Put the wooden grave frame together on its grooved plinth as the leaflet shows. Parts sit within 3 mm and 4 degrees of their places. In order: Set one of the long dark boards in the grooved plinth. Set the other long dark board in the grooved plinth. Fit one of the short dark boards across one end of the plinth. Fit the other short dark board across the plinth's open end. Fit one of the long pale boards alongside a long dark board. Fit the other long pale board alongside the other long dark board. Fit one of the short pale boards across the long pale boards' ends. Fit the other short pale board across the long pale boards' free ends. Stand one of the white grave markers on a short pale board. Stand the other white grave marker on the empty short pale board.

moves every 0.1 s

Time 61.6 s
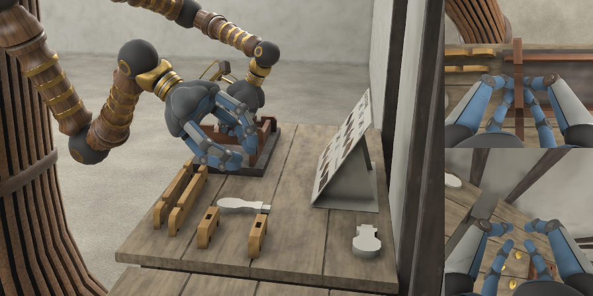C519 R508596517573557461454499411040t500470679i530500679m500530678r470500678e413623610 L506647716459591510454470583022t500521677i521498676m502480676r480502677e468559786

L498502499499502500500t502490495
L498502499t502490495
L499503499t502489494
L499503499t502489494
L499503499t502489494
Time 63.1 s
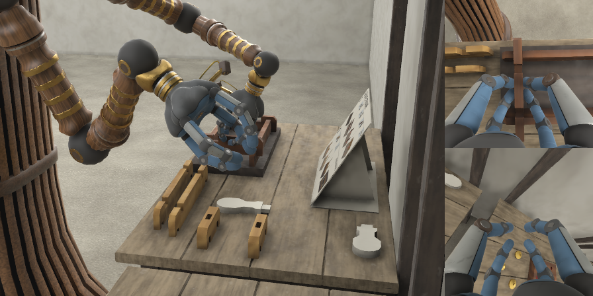C519 R508596517573557461454499411040t500470679i530500679m500530678r470500678e413623610 L506655716459591509455471584022t500521677i521498676m502480676r480502677e468563785

L499504499t502489494
L499504499t502489494
L499504499t502489494
L499503499t502489494
L499503499t502489494
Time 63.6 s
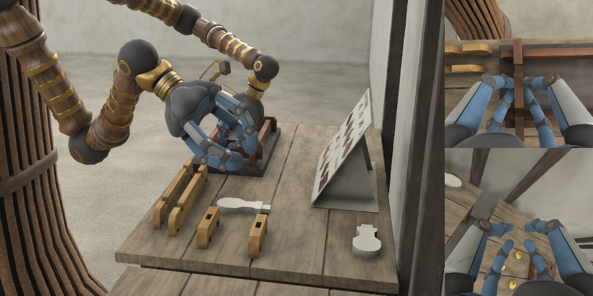C519 R508596517573557461454499411040t500470679i530500679m500530678r470500678e413623610 L506658716459591509455471584022t500521677i521498676m502480676r480502677e468565784

L499504499t502489494
L499504499t502489494
L499504500t502489494
L499504500t502489494
L499504499t502489494
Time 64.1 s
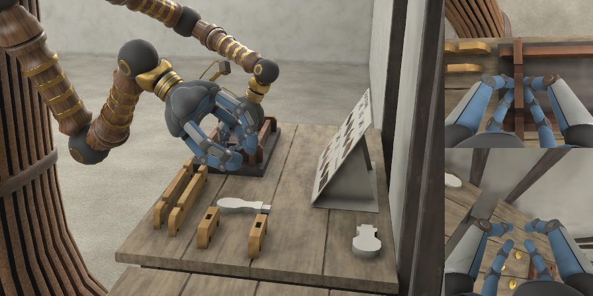C519 R508596517573557461454499411040t500470679i530500679m500530678r470500678e413623610 L506661716459591509455471584022t500521677i521498676m502480676r480502677e467566783

L498503499t502489494
L499502500t502489494m487513492
L499499500t502489494r513487492
Lt502489494
Lt502489494
Lt502489494
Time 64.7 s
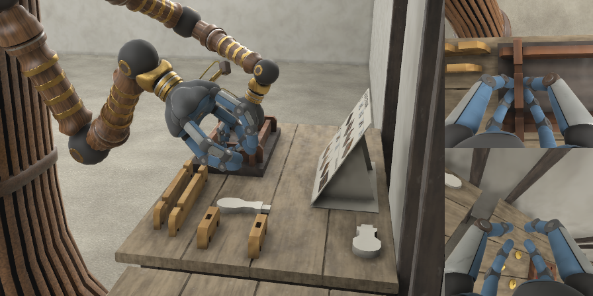C519 R508596517573557461454499411040t500470679i530500679m500530678r470500678e413623610 L506661716459591509455471584022t500521677i521498676m502480676r480502676e467566783

Lt502489494
Lt502489494
L498499499t501494497i493504496m496507496r507496496
L498498499t500499500i499500500m500501500r501500500
Lt500501500i501500500m500499500r499500500
Lt500502500i501501500m499499500r498499500
Lt500503500i502502500m499498500r497499500
Lt500503500i503502500m499497500r497499500
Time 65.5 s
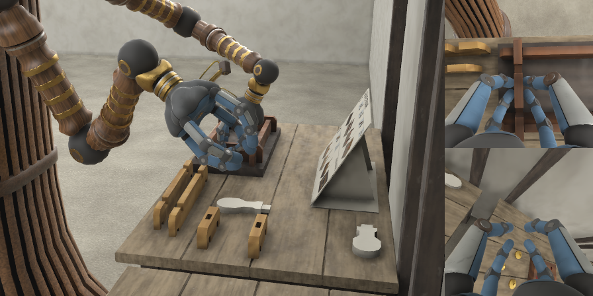C519 R508596517573557461454499411040t500470679i530500679m500530678r470500678e413623610 L506661716459591509455471584028t500525677i523497677m503477677r477503677e467566783

Lm499497500
hold
Lm499500500
L500498499m499499500r499500500
Lt500502501i502501501m499497501r497499501
Lt500503501i503501501m499496501r496498501
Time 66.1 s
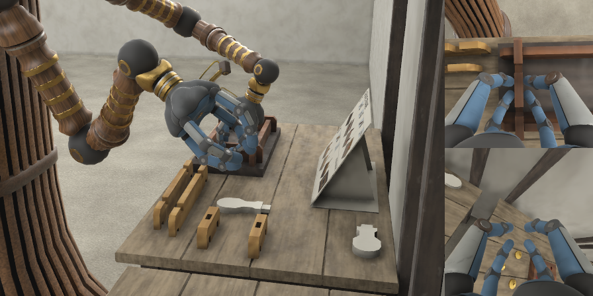C519 R508596517573557461454499411040t500470679i530500679m500530678r470500678e413623610 L506661716459591509455471584033t500527678i526499677m501474677r474502677e467566783

Li504501502m499496502r496498502
Lt500502501i503501501
L499498499m499498501
L500489499500501499500r499500500
L501480498500501498500
L498479494500500495500
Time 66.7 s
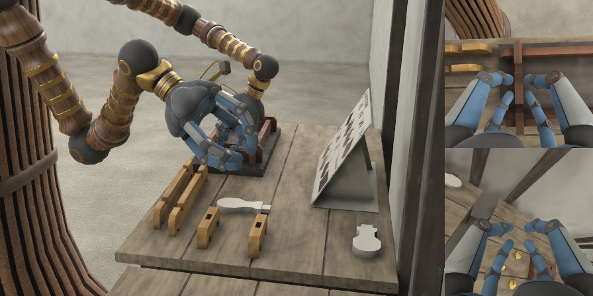C519 R508596517573557461454499411040t500470679i530500679m500530678r470500678e413623610 L507656716460591510455472585040t500529679i529500679m500470679r471500679e467564784

L493482490499500491500
L487487487499500487500
L483492483498500484500r501498500
L482496479496500482500r501499500
L482499477496499482500e477508511
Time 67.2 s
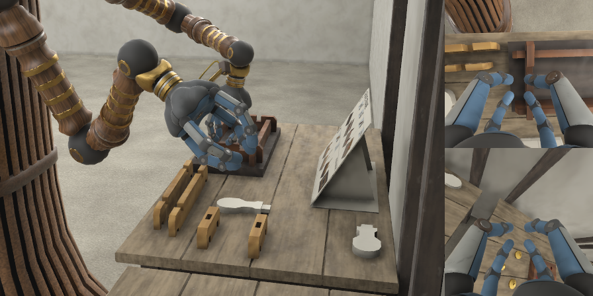C519 R508596517573557461454499411040t500470679i530500679m500530678r470500678e413623610 L501651708486599506450488586040t500529679i529500679m500470679r470500679e458564792

L482500476495499483500
L482501475495500483500
L482501475494499482500
L482501474494499482500
L479502468494499483500
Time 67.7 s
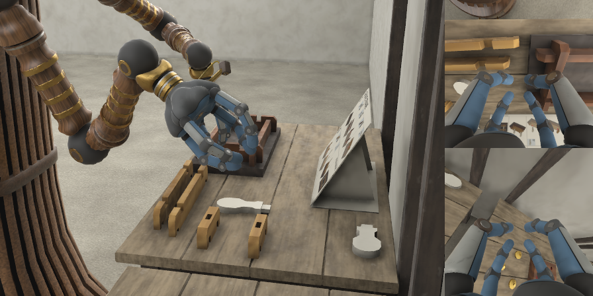C519 R508596517573557461454499411040t500470679i530500679m500530678r470500678e413623610 L492652694519598495449514585040t500529679i529500679m500470679r470500679e444573795

L476503463495499484500
L474503458496499490500
L473503455497499497500
L474504455499499505500
L476504457501500512500
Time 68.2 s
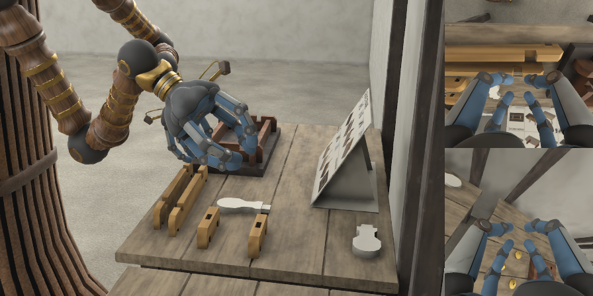C519 R508596517573557461454499411040t500470679i530500679m500530678r470500678e413623610 L480653674533594489450527582040t500529679i529500679m500470679r470500679e443591782

L477504459503500516500
L478504462504500517500
L479505468505499515500e518525453
L482507475506499512500e526510462
L489510484504500508500e530494478
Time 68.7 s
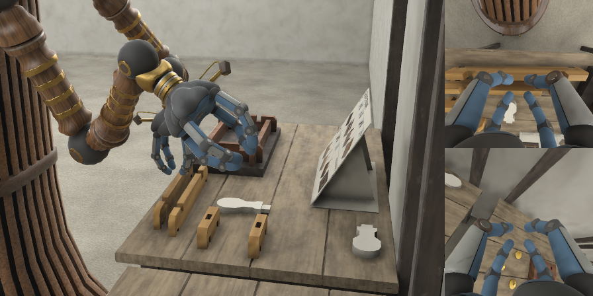C519 R508596517573557461454499411040t500470679i530500679m500530678r470500678e413623610 L466657653503600498444503583040t500529679i529500679m500470679r470500679e455604757

L495512493502500503500e524487492
L497508498e512491499
L499502500500500500500
hold
hold
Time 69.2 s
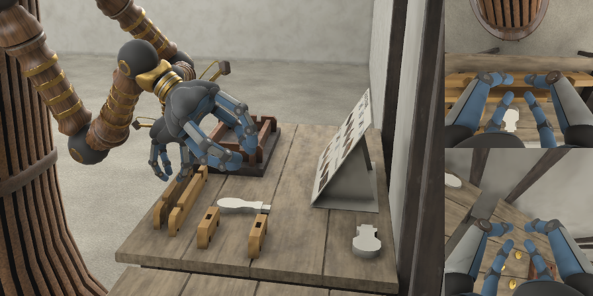C519 R508596517573557461454499411040t500470679i530500679m500530678r470500678e412623610 L464660651500600500444500583040t500529679i529500679m500470679r470500679e461601754

L500507500
L500514500
L499514500
L499512500t500497500i498500500m500503500r503500500
L499507500t500492500i492500500m500508500r508500500
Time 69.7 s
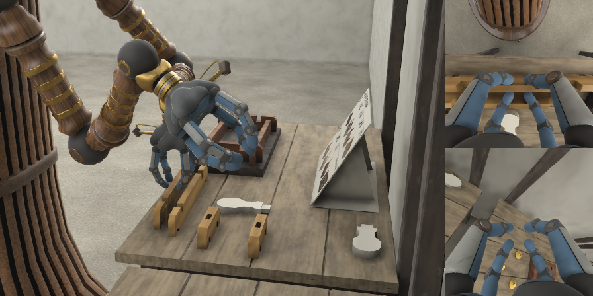C519 R508596517573557461454499411040t500470679i530500679m500530678r470500678e413623610 L465667651500600500444500583039t500529679i529500679m500470679r471500679e460602755

L499503500t500488500i489500500m500512500r512500500
Lt500492500i491500500m500509500r508500500
Lt500498497i496500497m501505496r505501496
Lt500494493i491499492m502512491r512502491
Lt500488491i484499488m502519487r519503487
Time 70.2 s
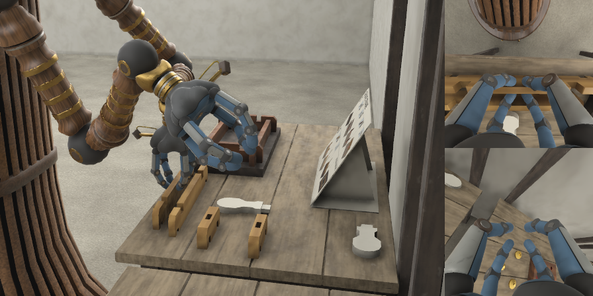C519 R508596517573557461454499411040t500470679i530500679m500530678r470500678e413623610 L464668651500600500444500583026t500523678i522501678m499478678r477498678e460602755

L499497499t500488493i485497490m502516490r517503490
L499488500i487496493m503513493r515505492
L500478502t500490495i488494494m505512494r514506492
L502466506r514507492e509491504
L503457510i488493494r514508492e522476509
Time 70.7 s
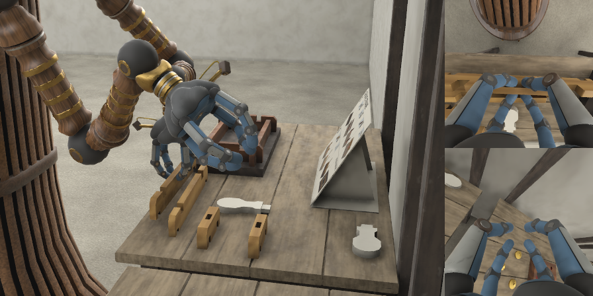C519 R508596517573557461454499411040t500470679i530500679m500530678r470500678e413623610 L465659653500600500444500583022t500521677i520503676m497480676r479497677e462600756

L507455518e522469517
L512459526e510473524
L518467534i488493493m507512493r514510492
L522474539
L523479542i488492494r514511492
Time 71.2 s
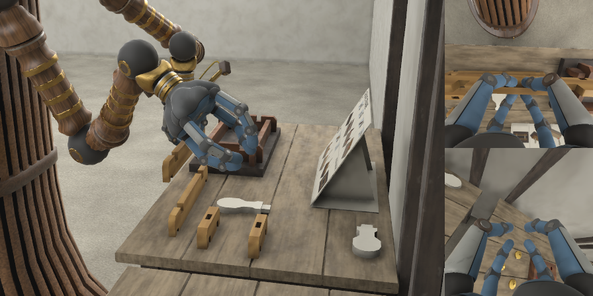C519 R508596517573557461454499411040t500470679i530500679m500530678r470500678e412623610 L474639668500600500444500583022t500521677i520503676m497480676r479497677e466585770

L524482543500501500500
L525485543
L525486543t500489494i488491494m508511494r514512492
L526487544501500500500
L526489544i488490493m509511494r514513492
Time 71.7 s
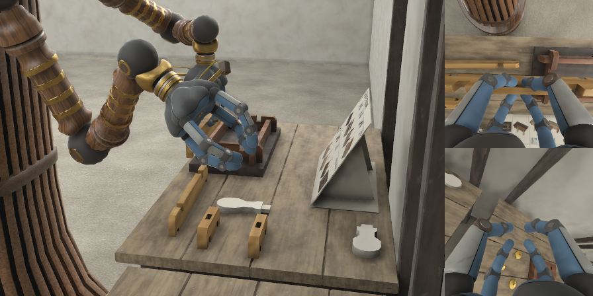C519 R508596517573557461454499411040t500470679i530500679m500530678r470500678e413623610 L489631692500600499445500583022t500521677i520502676m497480676r479498677e454572790

L525490544
L525492544
L525494545
L525496545501501499500t499489494i488489493m510512493e483483516
L524499545e485485513
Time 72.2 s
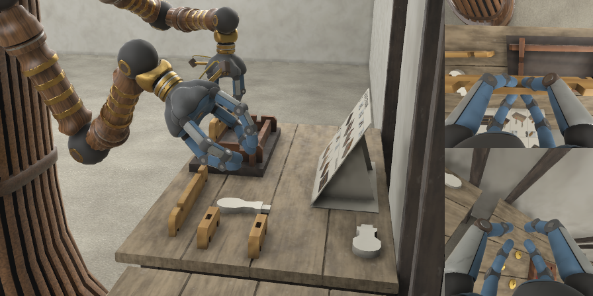C519 R508596517573557461454499411040t500470679i530500679m500530678r470500678e413623610 L504628717500600500445500584022t500521677i520502676m497480676r479498677e443562801

L524502545e487488510
L524505545500500500500e488492508
L523507545t499489494i488488493m511511494e491493506
L523509544e493494505
L522510543501501499500
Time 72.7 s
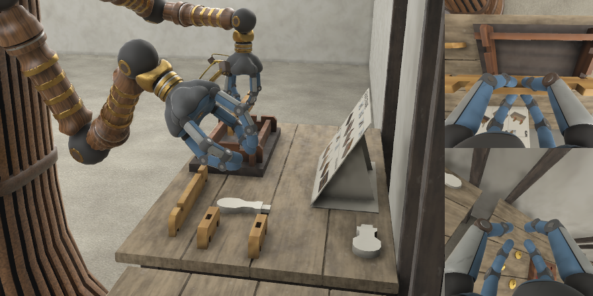C519 R508596517573557461454499411040t500470679i530500679m500530678r470500678e413623610 L519632743499600499446500584022t500521677i520502676m497480676r479498677e437557806

L519515538t499489494i488488493m512512493
L515520530
L508520517
L502515505
L500507500
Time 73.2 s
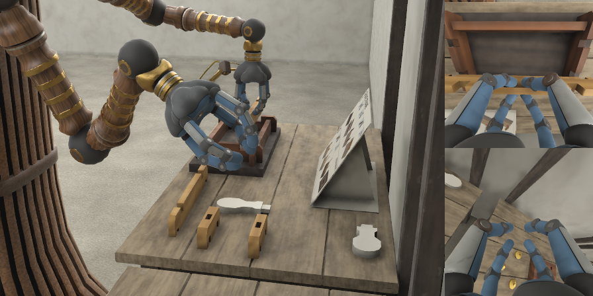C519 R508596517573557461454499411040t500470679i530500679m500530678r470500678e413623610 L527642757499600500447500584022t500521677i520502676m498480676r479498677e435560805

L499501498
Lt499489493m513512493
hold
Lt499489494
L498499499
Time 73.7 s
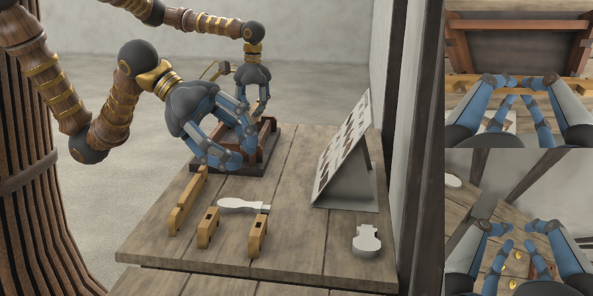C519 R508596517573557461454499411040t500470679i530500679m500530678r470500678e413623610 L527643756500600500446500584022t500521677i521502676m498480676r479498677e435560805

L497500499
L497502499500499501500
L498502499t499489494
L499503499t499489494
L499503500t499489494
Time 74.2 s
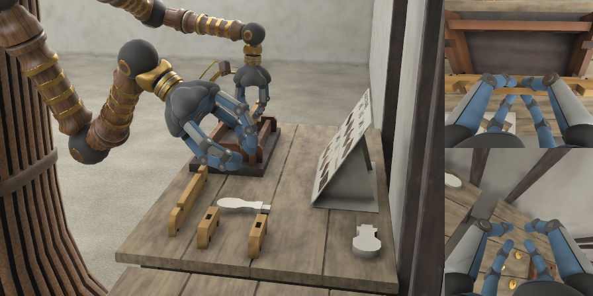C519 R508596517573557461454499411040t500470679i530500679m500530678r470500678e413623610 L527645756499600500446499584022t500521677i521502676m498480676r479498677e436561805

L499503500t499489494
L499503500t499489494
L499503499t499489494e502500499
L499503499t499489494e502500499
L499503499t499489494e502502499
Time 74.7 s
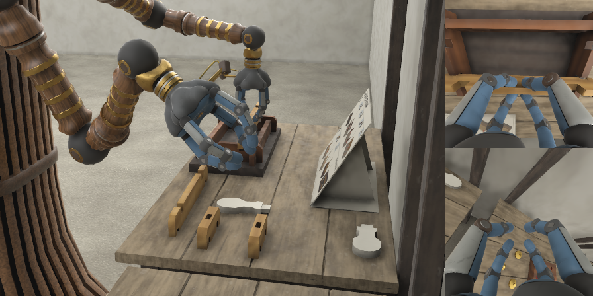C519 R508596517573557461454499411040t500470679i530500679m500530678r470500678e412623610 L527648757499600500446499584022t500521677i521502676m498480676r479498677e436562804

L498503499t499489494e501503499
L498503499t499489493e502503498
L499504499t499488493e502502498
L499504498t499488493
L499498499t498489494i489488494
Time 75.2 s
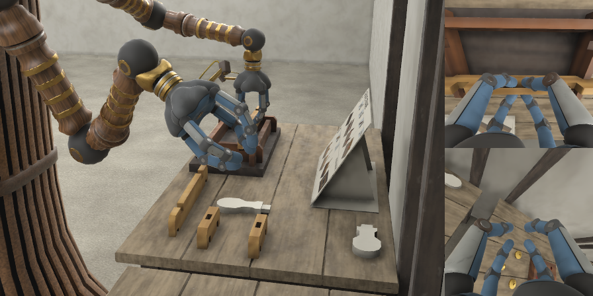C519 R508596517573557461454499411040t500470679i530500679m500530678r470500678e413623610 L527650757499600500446500584022t500521677i520502676m498480676r479498677e436563804

L498498498500500500500t498489494r515513491
L499499499t498489494
Lt498488493
Lt498488493
Lt498488493
Lt498488493
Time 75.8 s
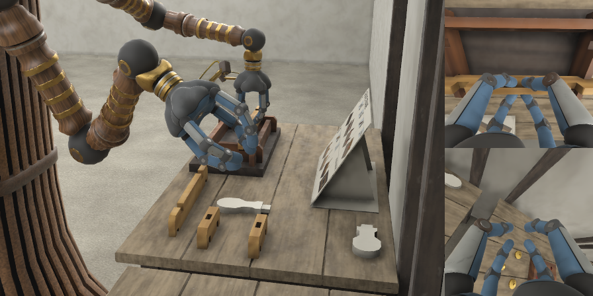C519 R508596517573557461454499411040t500470679i530500679m500530678r470500678e413623610 L527649757499600499446500584022t500521677i520502676m498480676r479498677e435563804

L498497498t498488493
L498495498t498488493
L498494498501500499500t498488493
L498495498502500499500t498488493
L499497499502500499500t498488493
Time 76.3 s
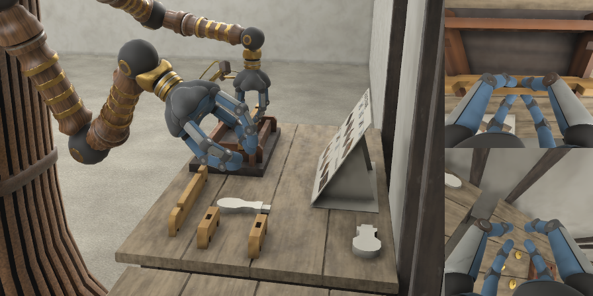C519 R508596517573557461454499411040t500470679i530500679m500530678r470500678e413623610 L526648756500600501445499584022t500521677i521502676m498480676r479498677e435562804

L499499499t498488493
L499501499t498488493
L499503499t498488493
L499504499t498488493
L498504499t498488493
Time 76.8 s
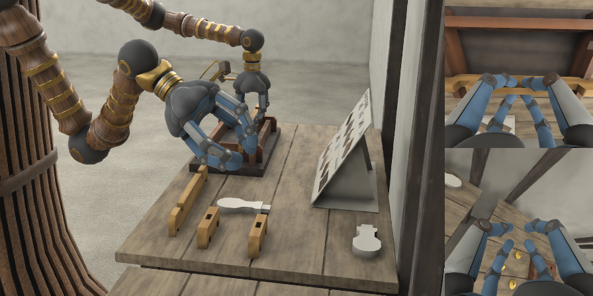C519 R508596517573557461454499411040t500470679i530500679m500530678r470500678e413623610 L527650756500600501445499584022t500521677i521502676m498480676r479498677e435563804

L498503499t498488493i488488493
L499503499t498488493
L499503499t498488493
L499504499t498488493
L499504499t498488493
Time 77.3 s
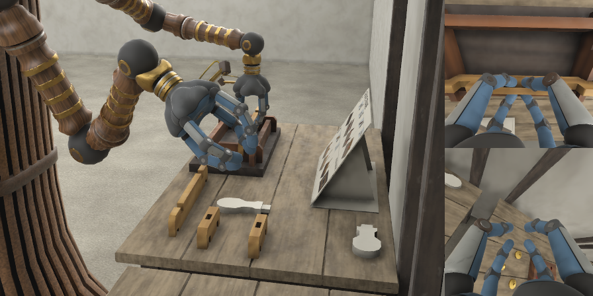C519 R508596517573557461454499411040t500470679i530500679m500530678r470500678e413623610 L527653756500600501445499584022t500521677i521502676m498480676r479498677e435565803

L499503499t498488493
L498502499t498488493
L499498499t498488493
L499498499t498488494
Lt498488493
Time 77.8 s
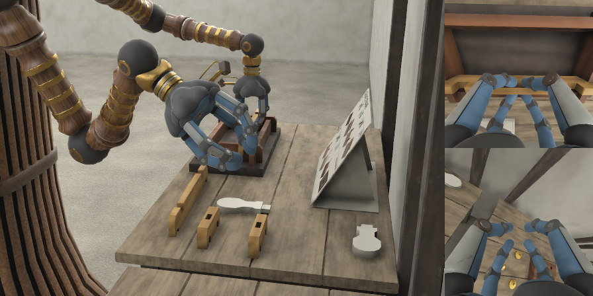C519 R508596517573557461454499411040t500470679i530500679m500530678r470500678e413623610 L527654756500600501445499584022t500521677i520502676m498480676r479498677e435565803

Lt498488493
Lt498488493
Lt498488493
Lt498491495i491496496m504509496r511504494
Lt499497499i497497499m503503499r504503499
Lt500501500i501500500m500499500r499500500
L499498499t500501500m501499500r499501500
Lt500502500i502499500m501498500r498501500
Lt500502500i503499500m501498500
Lm501498500r498501500
L498497499t500501499i502499500m501498500r498501499
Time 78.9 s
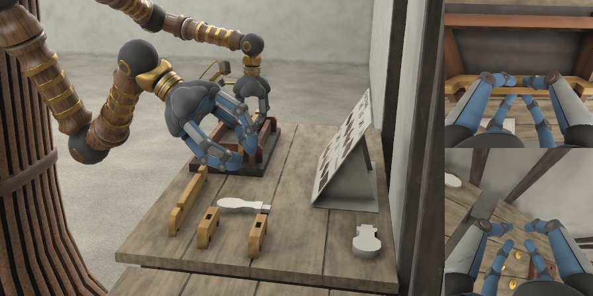C519 R508596517573557461454499411040t500470679i530500679m500530678r470500678e413623610 L527653756500600501445499584029t500525677i524502676m497477677r476497677e435565803

L498489497501500499500t500501499
L497479494501500497500i500499500
L493470483501500492500
L489467471502500487500t500502501i502499501m501497501r498501501
L487470463501499483500t500503502i504499502m502496502r497501502
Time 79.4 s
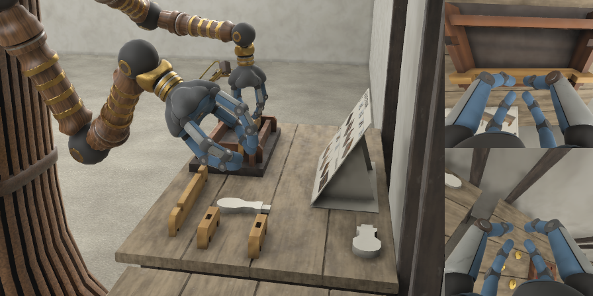C519 R508596517573557461454499411040t500470679i530500679m500530678r470500678e413623610 L524642749512599504446504584032t500526677i525501676m498475677r474498677e430563806

L488476459500499482500m502496502r497501502
L490483457498499482500t500502501i504499501m501497501r497501501
L492489456497500482500i502499501r498501501
L493493456496500482500
L494495455495499482500i501500501e483528487
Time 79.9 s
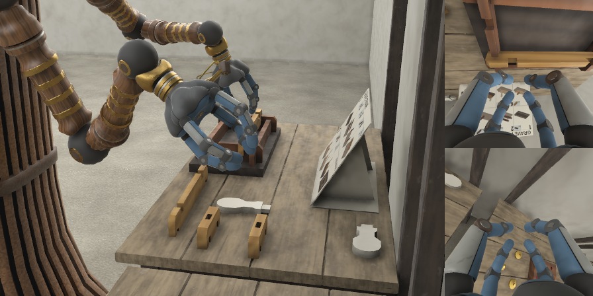C519 R508596517573557461454499411040t500470679i530500679m500530678r470500678e413623610 L520633726545589500449526582039t500529678i529500678m499471678r470500679e418576803

L494497454494499482500e494513493
L493498452494500483500e507500499
L490501450494500486500e517499499
L487503448493501490500e513514488
L483505449493502495500e507526481
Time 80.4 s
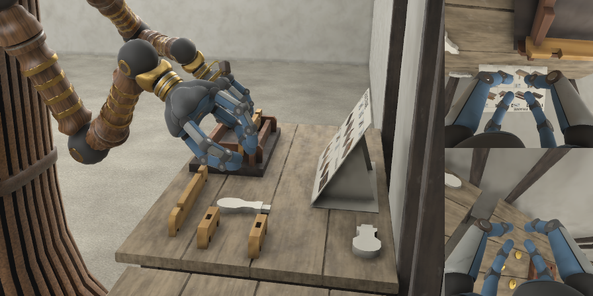C519 R508596517573557461454499411040t500470679i530500679m500530678r470500678e413623610 L517632702567574491458547578039t500529678i530500679m499471678r470500679e421582798

L479506451493502501500e508528479
L476508453493503507500
L475510456493504511500
L475511460494505515500
L475511465495505517500
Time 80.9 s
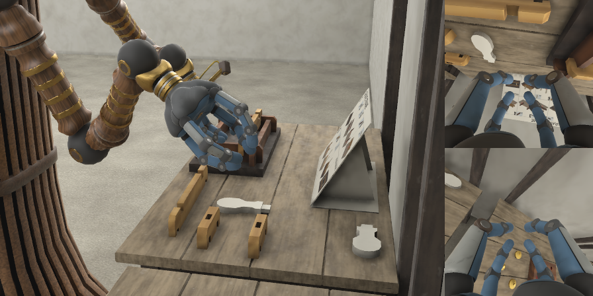C519 R508596517573557461454499411040t500470679i530500679m500530678r470500678e413623610 L502638674556580477455552573039t500529678i530500679m499471678r470500679e428594787

L475510468495505518500
L476510469496505518500
L477511470496505517500
L477512470496505517500e514514478
L477514470497505518500
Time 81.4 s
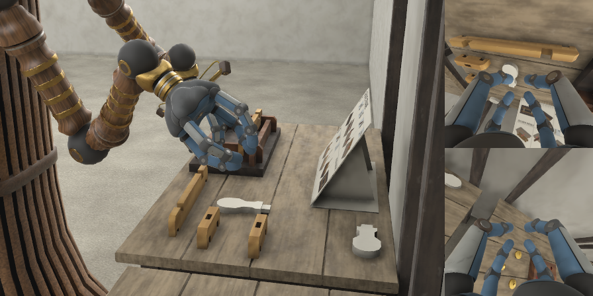C519 R508596517573557461454499411040t500470679i530500679m500530678r470500678e412623610 L489644658527591468447542574039t500529678i530500679m499471678r470500679e437600776

L477517471498506518500
L480521474499505516500
L483523477500504514500
L488521485501503510500
L494516492501502504500
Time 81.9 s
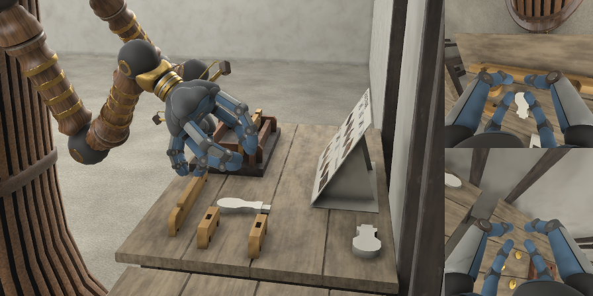C519 R508596517573557461454499411040t500470679i530500679m500530678r470500678e413623610 L477656644495594467443525579039t500529678i530500679m499471678r470500679e444607763

L497508497500501501500
L499502500
hold
hold
L499505498
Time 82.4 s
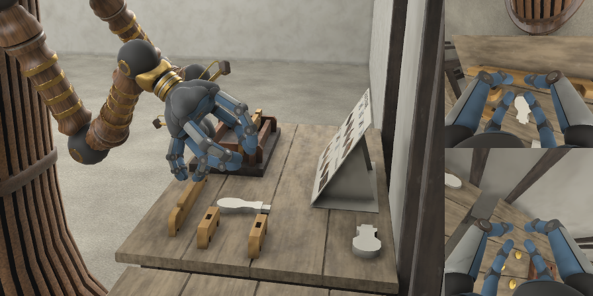C519 R508596517573557461454499411040t500470679i530500679m500530678r470500678e412623610 L476659643493594467444524579039t500529678i530500679m499471678r470500679e444607763

L499512498
L499516497
L498517497
L498514497
L499510498t500498501i497500500m501502501r503500500
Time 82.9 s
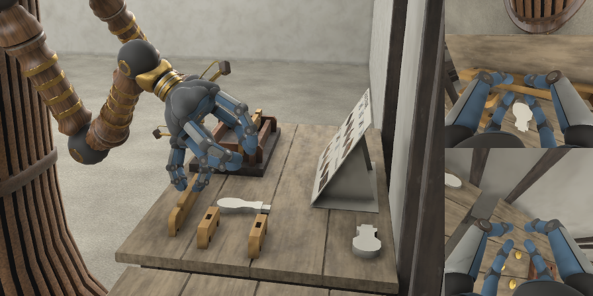C519 R508596517573557461454499411040t500470679i530500679m500530678r470500678e413623610 L476667642493594467444524579039t500529678i530500679m499471678r470500679e442608762

L499506499t500493501i491500500m501507501r509500500
L499502499t500489500i487500500m500511500r512500500
Lt500497499i497500499m500503499r503500499
Lt500495496i493500495m500508495r508501495
L499500500t500491493i486499490m502515490r515502490
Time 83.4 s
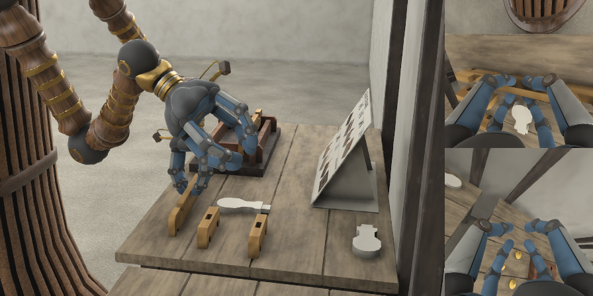C519 R508596517573557461454499411040t500470679i530500679m500530678r470500678e413623610 L476669642493594467444524579028t500524679i523501679m499476679r476499679e442609762

Lt500487492i482498489m502519489r519502488
L499497500t500488494i484497491m503517491r517503490
L499488502i486495493m504514493r515505492
L500478506i487494493r514507493
L504469517i487493493
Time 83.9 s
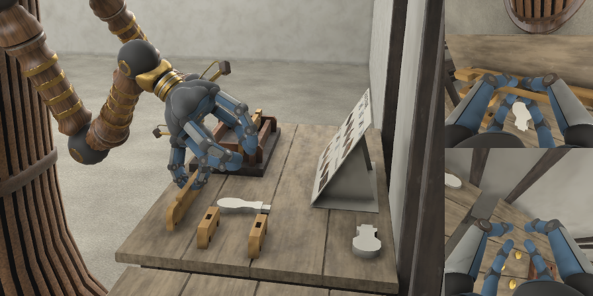C519 R508596517573557461454499411040t500470679i530500679m500530678r470500678e413623610 L476664643494594467444524579022t500521677i520503676m498480677r480497676e443608763

L507464528r515508492e498487520
L508462536
L508463539i487492493m506514493r515509492
L509465541
L509467543i487491493r515510492
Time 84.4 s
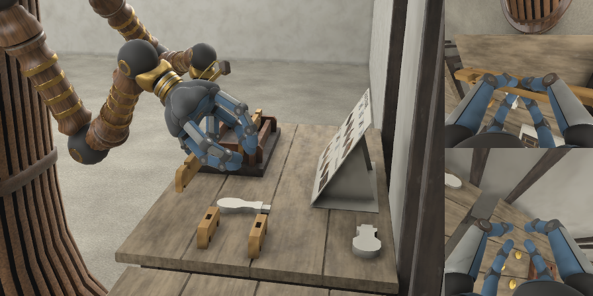C519 R508596517573556461454499411040t500470679i530500679m500530678r470500678e412623610 L482644662494594466444525579022t500521677i520503676m498480677r480497677e440598777

L509472546
L509478548500501500500m507514492r515511491
L508485551
L506491553i487490492m508514492r515512491
L506495553
